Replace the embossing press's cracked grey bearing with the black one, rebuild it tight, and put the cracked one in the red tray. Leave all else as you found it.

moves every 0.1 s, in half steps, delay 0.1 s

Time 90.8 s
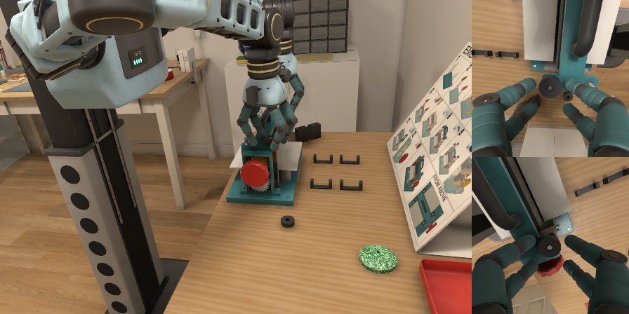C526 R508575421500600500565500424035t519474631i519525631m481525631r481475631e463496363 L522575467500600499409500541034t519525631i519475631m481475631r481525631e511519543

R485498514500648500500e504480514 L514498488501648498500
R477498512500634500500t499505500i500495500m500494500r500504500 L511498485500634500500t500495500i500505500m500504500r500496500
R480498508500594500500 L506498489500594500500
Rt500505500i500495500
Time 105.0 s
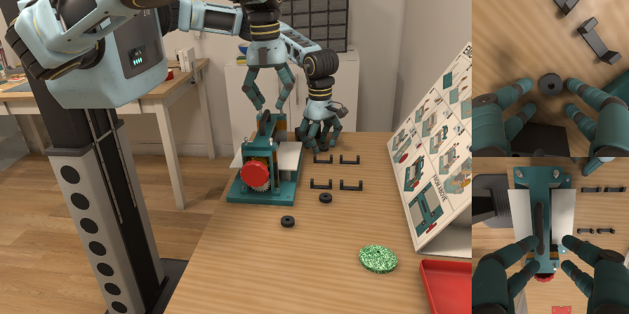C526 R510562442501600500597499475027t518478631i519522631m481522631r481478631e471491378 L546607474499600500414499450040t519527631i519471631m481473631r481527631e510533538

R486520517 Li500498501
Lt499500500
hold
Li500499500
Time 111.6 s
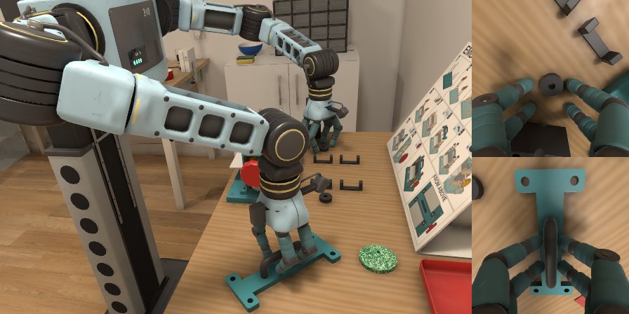C526 R507603364499600500550500413022t518480630i519519630m481520630r481481630e441514345 L547607474500600500414500450039t518527631i519472631m481472631r481528631e510532538

Rt500498501r500498501
Rm500501501
Ri500501500 Lm500500499
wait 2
R499486502
R499474502
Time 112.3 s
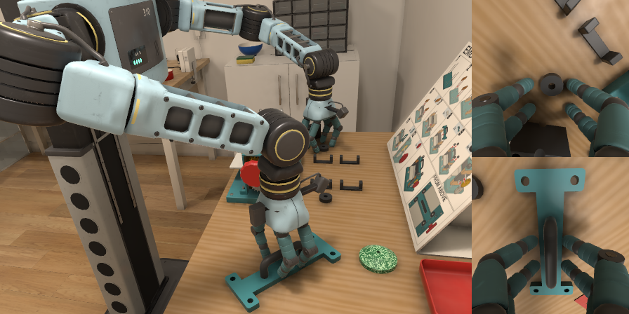C526 R507603364499600500550500413028t518478631i519522631m481522631r481478631e441514345 L547607474500600500414500450039t518527631i519472631m481473630r481528631e510532538

R499454502
R497438503t500495500i500506501m500506500r500494500 Li500502499
R498420508498498499500t500483500i500518501m500518500r500482500 Lm500500501
R497406516497494501500t500479500i500522500m500522500r500478500
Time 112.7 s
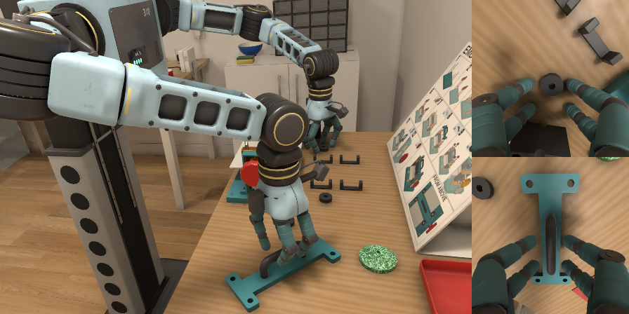C526 R507595364500600500550500413038t518472632i519527632m481527631r481473632e439512344 L547607474500600500414500450038t518527631i519473631m481472630r481528631e510532538

R494402532493488502500 Li500502500
R492406550491480503500 Li500500501
R490420570486470506500
R489436587482462509500e541460522 Li500498500
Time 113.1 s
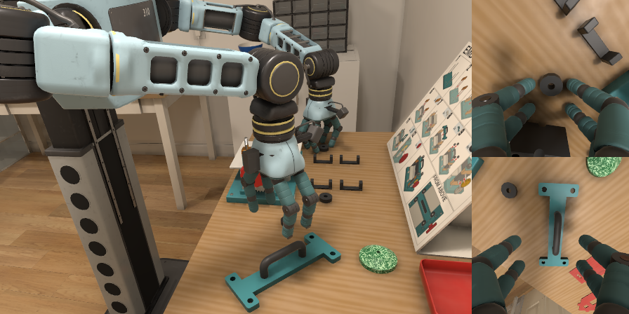C526 R506580370499600495558497418071t518456631i519543631m481544631r481457632e438507344 L546607474499600501414500450037t518527631i519474631m481472631r481528631e510532538

R487454601480456510500 Li500498500
R484466608479454512500
R483476612479452514500
R482480614480452517500
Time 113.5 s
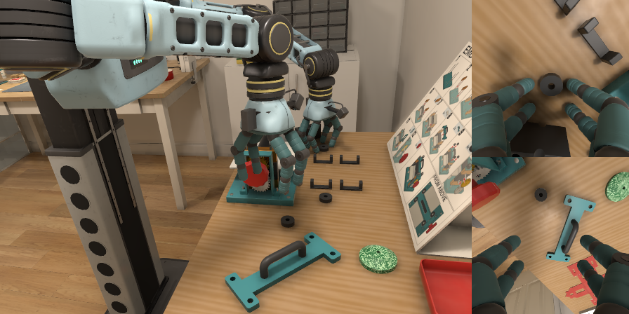C526 R504573386496598483576492436072t518456631i519544631m481544631r481456631e448501350 L546607474499600501414500450038t518527631i519473631m481472631r481528631e510532538

R482482614480452517500
R483482612481452519500e586472578
R485484606484456518500 Li500499501
R486484596486460519500
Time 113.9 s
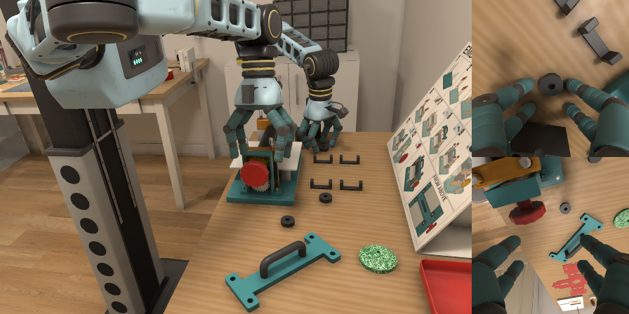C526 R502571404492595471591495459072t518456631i519544631m481544631r481456631e462497361 L546607474499600501414500450038t518527631i519473631m481472631r481528631e510532538

R488488578489468515500
R490492558492476512500
R493494534
hold
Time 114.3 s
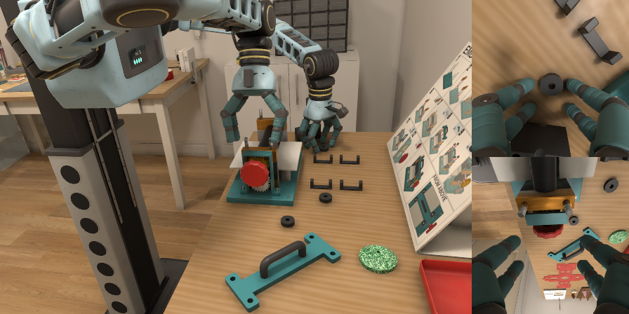C526 R500569414490593464596500473072t518456631i519544631m481544631r481456631e469496371 L546607474500600500414500450038t518527631i519473631m481473631r481528631e510532538

hold
R497500501 Li500498500
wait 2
R500516500498500499500
R501532498
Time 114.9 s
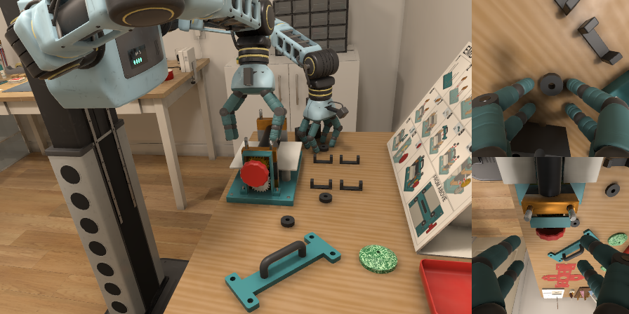C526 R500569415490593464597500474072t518456631i519544631m481544631r481456631e470496371 L546607474500600500414500450038t518527631i519472631m481473631r481528631e510532538

R501550498
R499556497500498500500
R498550499
R497538501t500505500i500494500m500495500r500505500
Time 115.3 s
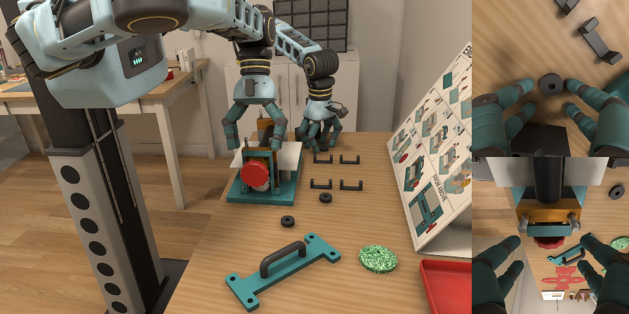C526 R501576415490592463597500474072t518456631i519544631m481544631r481456631e471500372 L546607474500600500414500450039t518527631i519472631m481473631r481528631e510532538

R497522501t500511500i500488500m500489500r500511500
Rt500511500i500488500m500489500 Li500499501
Rt500511500i500488500m500489500r500511500
Rt500499500i500501500m500488500r500512500 Lm500500499
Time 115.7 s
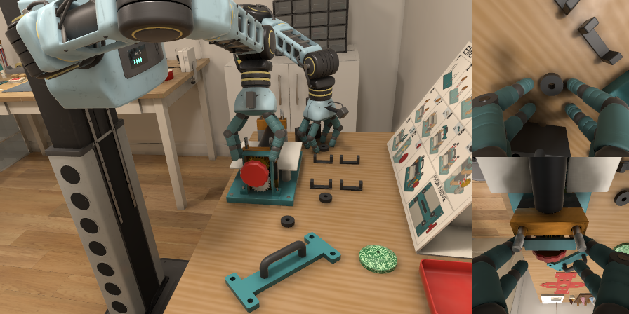C526 R500580415491592463597500475058t518463632i519537631m481535631r481465632e472501372 L546607474500600500414500450039t518527631i519472631m481473631r481528631e510532538

Rt500506499i500490499m500491499r500509499
Rt500521495i500467492m500472491r500528491
Rt500535488i500449478m500458477r500542477 Lm500500501
Rt500538485i500445472m500458473r500542473 L497498501
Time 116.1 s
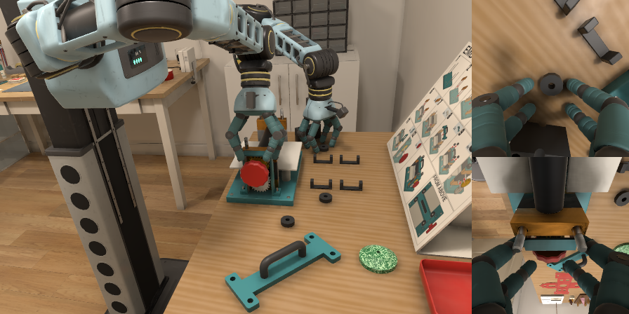C526 R500580415491593463597500475056t518465631i519536631m481517628r481483629e472501372 L546607474500600500414500450039t518527631i519472631m481473630r481528631e510532538

Rt500542483i500442468m500471480r500529480 L497484501
Rm500476484r500524484 L497464501t500496500i500505500m500505500r500495500
Rt500540484 L498428499
R498498499r500524483 L498396499t500496500i500506499
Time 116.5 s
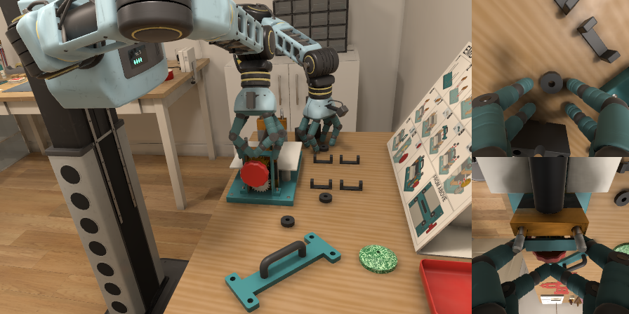C526 R500580415491593463597500475054t518466630i519537631m481505624r481495624e472501372 L546604474499600500414500450036t518526631i519473632m481474631r481526631e510530539

R498482499 L494372498500496500500i500506498m500506498r500495499
R498464499 L486362498500492500500t500490497i500517494m500517494r500484495
R498442499 L464364493500478500500t500497499i500507498m500507498r500494498
R497430501 L440374485500462500500t500491498i500514496m500514496r500486496
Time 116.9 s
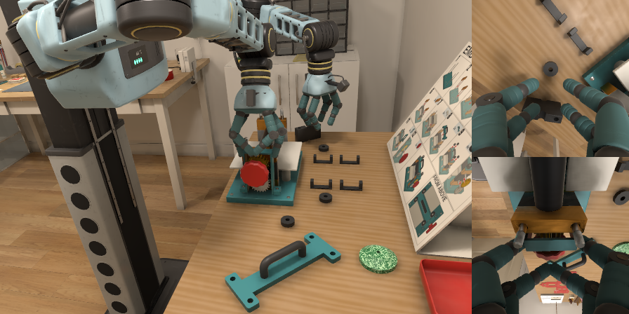C526 R501577415491593463597500475054t518466630i519537631m481505624r481495624e471499372 L545585474500600499415500447018t518519629i519484629m481485629r481516629e511522542

R498422499e484462497 L409398477502440501500t500504502i500492503m500491503r500508503
R497420501e484460499 L386426470502424501500i500491503
R498420499 L372452467501412503500
R497420501 L370474467501412503500
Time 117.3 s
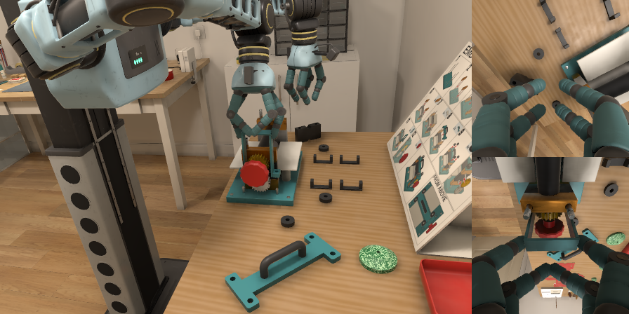C526 R501565415491593463597500475054t518466630i519537631m481505624r481495624e468493371 L532569470501600500436500423022t518520631i519482630m481481630r481519631e511517544

R497420501 L389494473499426502500
R497420501 L416508480499444502500
R498420499e484462505 L449512488499466502500
R503424497e481452513
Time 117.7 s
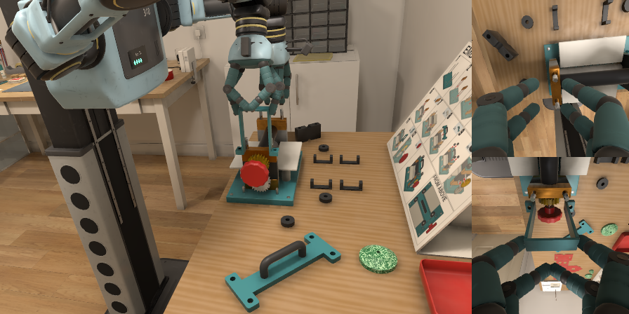C526 R500552415491593464597500475054t518466630i519537631m481505624r481495624e465488371 L515568466501600499470500404026t518521631i519479631m481478631r481522631e511518542

R526448483e486464510
R553478466e498488508
R577512449e513514506
R591536439e522530505
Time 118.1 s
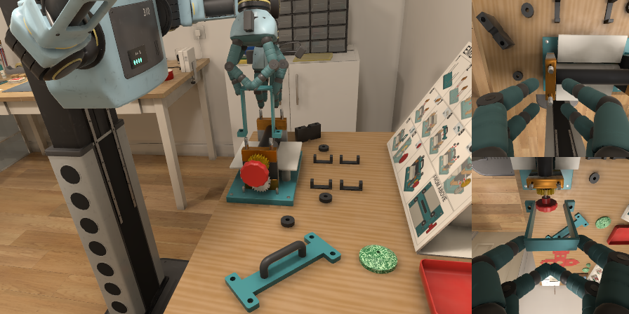C526 R505545412490593464597500475054t518466630i519537631m481505624r481495624e464484372 L513569465500600499475500403026t518521631i519479631m481478631r481522631e511518542

R597554434e529538509
R597562432
R594570436499500497500
R588580440
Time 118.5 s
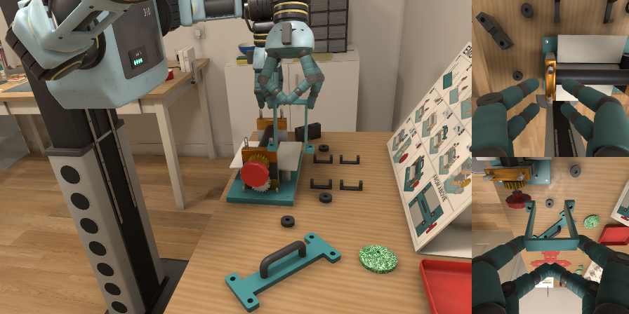C526 R521553402489593464597501474054t518466630i519537631m481505624r481495624e469491374 L514569465500600499475500403026t518521631i519479631m481478631r481522631e511518542

R575594448
R562606457
R541612469
R525608481
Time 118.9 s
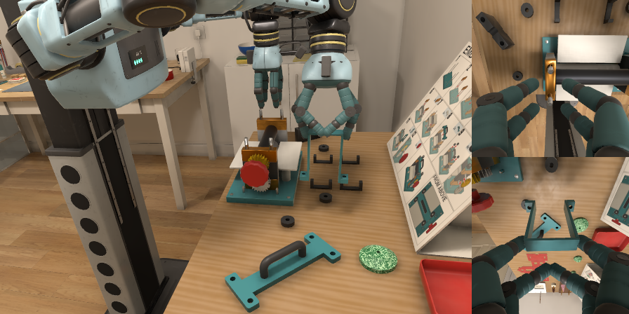C526 R533567394489593464597501474054t518466630i519537631m481505624r481495624e474500377 L514569465500600499475500403026t518521631i519479631m481478631r481522631e511518542

R511592491
R503570497
R498548499
R498530499t500531490i500452480m500481487r500519487
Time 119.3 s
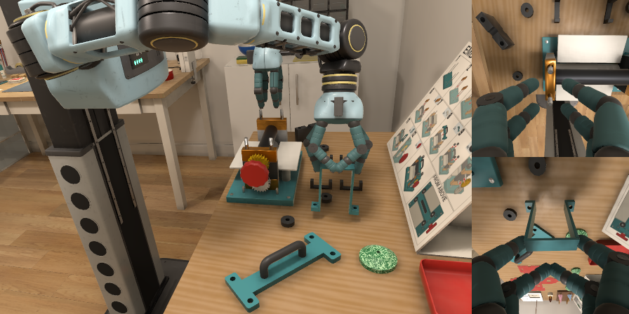C526 R536581392490592463597500474054t518466630i519537631m481505624r481495624e476507378 L514569465500600499475500403026t518521631i519479631m481478631r481522631e511518542

Rt500511498i500482497m500493496r500507496
R497508501t500499500i500501500m500501500r500499500
Rt500497500i500503500m500503500r500497500
Rt500495500i500505500m500505500r500496500
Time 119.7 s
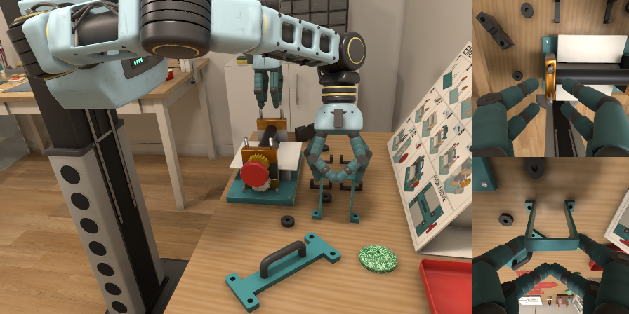C526 R536584392490592463597500475058t518464630i519539631m481506624r481493625e477508379 L514569465500600499475500403026t518521631i519479631m481478631r481522631e511518542

Rt500486501i500514500m500529506r500471506
Rt500486500i500514499m500532506r500468506
Rt500494500i500507500m500529505r500471505
Rt500503500i500498500m500517502r500482502
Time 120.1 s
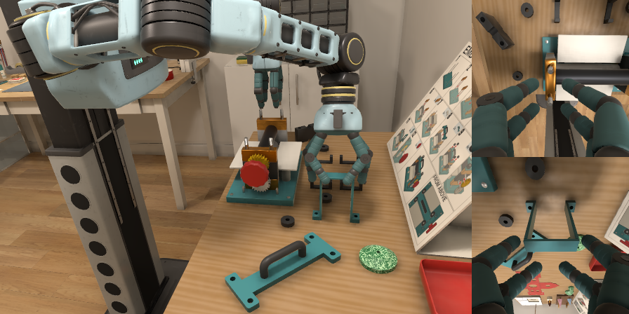C526 R536585392491593463597500475083t518451631i519551631m481530630r481470630e477508378 L514569465500600499475500403026t518521631i519479631m481478631r481522631e511518542

Ri500493500m500509500
Rm500505500r500495500
Rm500503500
hold
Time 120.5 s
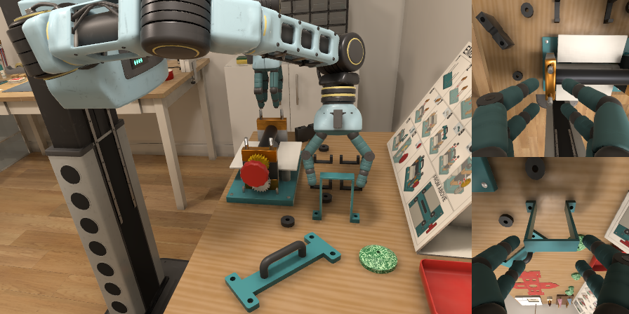C526 R536585392491593463597500475073t518456631i519545631m481543631r481457631e477508378 L514569465500600499475500403026t518521631i519479631m481478631r481522631e511518542

Rr500499500
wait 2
R498474499 L498518499502500501500
R496452501501504498500t500506500i500494500m500494500r500506500 L498540499e501508496
R484438512502518492500t500512500i500488500m500488500r500512500 L498562499e500520494
R471438526505536485500t500512500i500488500m500488500r500512500 L497570501
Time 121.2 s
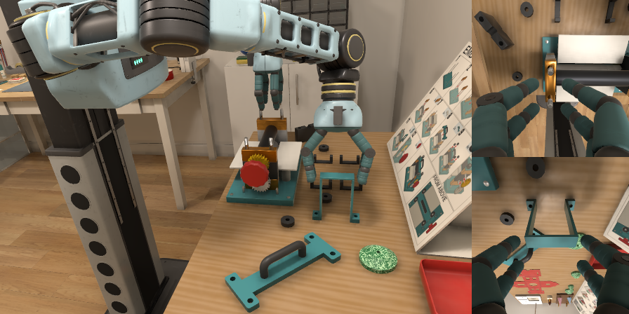C526 R536581392491593464596499474068t518459631i519542631m481542631r481458631e476506377 L514573465500600500475500403026t518521631i519479631m481478631r481522631e511519541

R456448538509552480500t500512500i500488500m500488500r500512500 L497562501
R447458546510562476500t500512500i500488500m500488500r500512500 L497548501t500495500i500505500m500505500r500494500
R444466551512570475500t500502500i500495500m500496500r500505500 L497528501
R441470553512572475500t500510497i500485496m500485496r500515496
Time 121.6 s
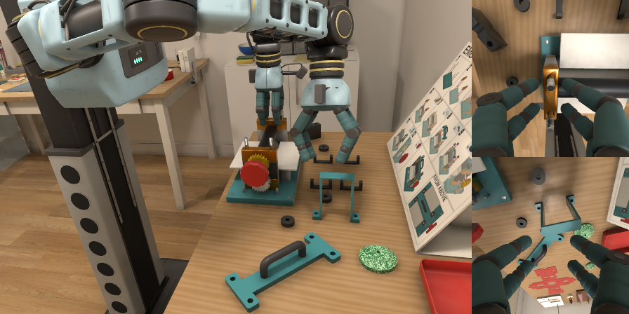C526 R529573398493595470585490449039t518474631i519529631m481528631r481472631e472500372 L514582465500600500475500403023t518519631i519480631m481480631r481520631e511523541

R441474553514574477500t500504500i500496500m500495500r500505500 Lt500495500i500505500m500505500r500494500
R441474553515576480500t500503500i500497500m500498500r500502500 Li500504500m500505500r500496500
R441476553516576482500t500512496i500482494m500482494r500518494 Lt500494498i500509497m500509497r500490496
R441476554516576484500t501500500i500500501m500500501r500500501 Lt500483491i500527485m500526486r500472484
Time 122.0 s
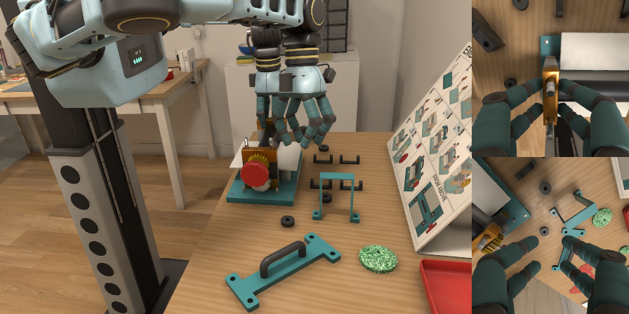C526 R521568406495598479556485418028t518478631i519522630m481521630r481479631e467497367 L514583465500600500475500403015t518515631i519484631m481484631r481516632e511523541

R441476553515576486500t500498501m500502501r500498501 Lt500474485i500538474m500537475r500461473
R441480554517576487500m500509503r500491503 Lt500478488i500534479m500533479r500466478
R443484553518576489500t500497501 Lm500532480r500467479
R444490551518574491500 L498494499i500533479m500533480
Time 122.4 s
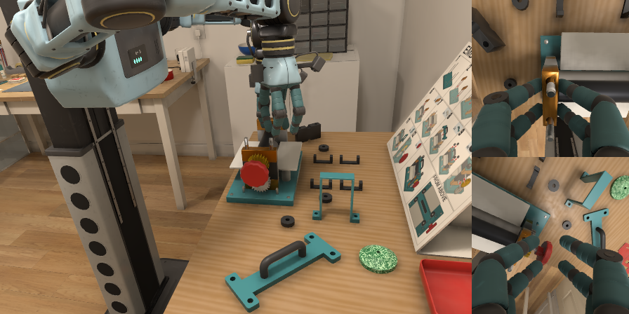C526 R512565415498599489517490402026t518478631i519521631m481520631r481480631e463495364 L514583465500600500475500403011t518513630i519486630m481486630r481513630e511523541

R449502547516568495500 L498478499m500533479r500466478
R456514538514556496500e490498493 L498456499
R468524528509538497500 L498434499
R481526515507522498500 L497418501
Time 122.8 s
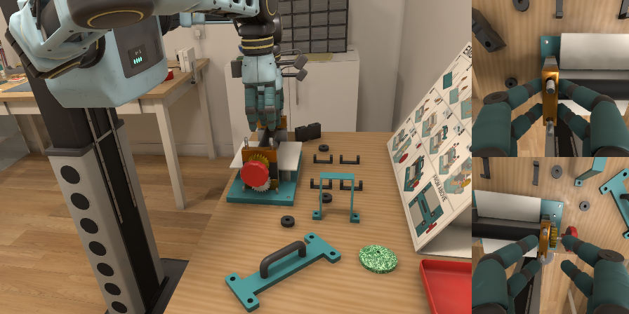C526 R504566422500600498481498402028t519478631i519522631m481522631r481478631e461494362 L514580465500600500475500403011t518513630i519486630m481486630r481513630e511521541

R489518507 L498410499
R495510503502504501500 L504414501
L529438509
L561468520
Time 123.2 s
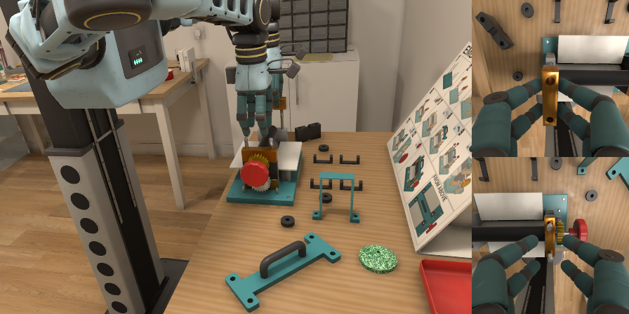C526 R503569424500600500474500403028t519478631i519522631m481522631r481478631e461495362 L514566465500600500475500403011t518513630i519486630m481486630r481513630e511516541

L589502531
L606526536
L613542540
L616548539
